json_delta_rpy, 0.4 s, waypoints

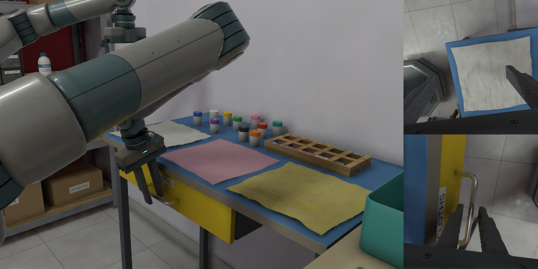R 522 75 689, 25 0 -97, -97 0 -25, 28. L 619 361 968, 0 0 -100, 100 0 0, 128. Base. Camera 32 -687 1155, 63 72 -30, 76 -65 1

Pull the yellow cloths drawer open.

{"right": {"position": {"x": 1.8, "y": -0.3, "z": -6.0}, "rotation": {"roll": 0.0, "pitch": -0.1, "yaw": 0.0}}, "left": {"position": {"x": -0.3, "y": -0.1, "z": 0.2}, "rotation": {"roll": 0.0, "pitch": 0.1, "yaw": 0.0}}, "base": {"forward": 0.2, "left": 0.1, "turn_left": 0.0}}
